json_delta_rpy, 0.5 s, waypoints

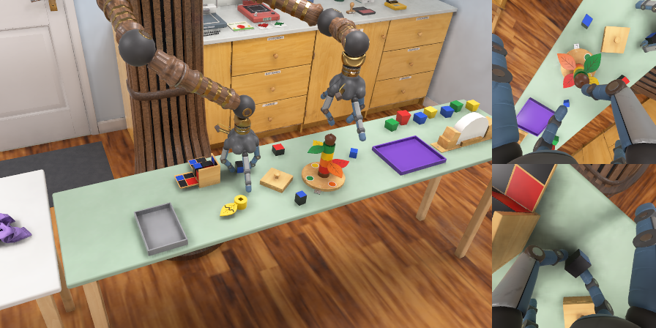R 583 89 19, -5 1 -100, 18 98 0, 39, tips 0 -29 179, 138 0 165, 0 30 179, -136 0 165. L 749 399 266, 1 0 -100, -12 -99 0, 47, tips 0 33 179, 146 0 157, 0 -33 178, -146 0 157. Base. Camera 1811 -499 1080, -71 35 -61, 42 91 4

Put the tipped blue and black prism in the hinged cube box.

{"right": {"position": {"x": -10.8, "y": 2.0, "z": 11.7}, "rotation": {"roll": -0.5, "pitch": -2.7, "yaw": 0.0}, "grip": 0.21, "thumb": {"thumb_x": 0.0, "thumb_y": -0.6, "thumb_z": 0.0}, "index": {"index_x": 7.9, "index_y": 0.0, "index_z": -7.0}, "middle": {"middle_x": 0.0, "middle_y": 0.8, "middle_z": 0.0}, "ring": {"ring_x": -9.0, "ring_y": 0.0, "ring_z": -7.6}}, "left": {"position": {"x": 0.2, "y": -0.1, "z": -0.1}, "thumb": {"thumb_x": 0.0, "thumb_y": 0.1, "thumb_z": 0.0}, "index": {"index_x": 0.1, "index_y": 0.0, "index_z": 0.2}, "middle": {"middle_x": 0.0, "middle_y": -0.1, "middle_z": 0.0}, "ring": {"ring_x": -0.2, "ring_y": 0.0, "ring_z": 0.4}}, "base": {"forward": 0.1, "left": 0.0, "turn_left": 0.0}}
